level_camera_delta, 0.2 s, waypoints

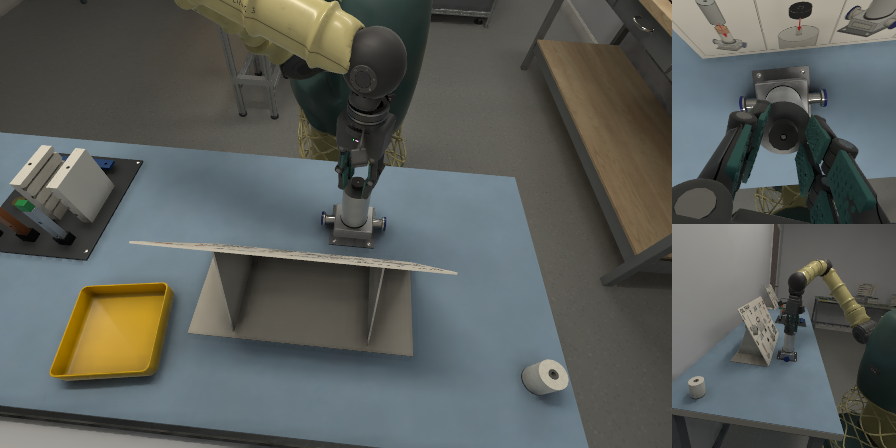R 56 482 427, -1 100 0, -89 -1 46, 37. Base. Camera 1504, 2 83 56, 100 -3 0

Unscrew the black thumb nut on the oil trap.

R501499500500557500500 B500500500
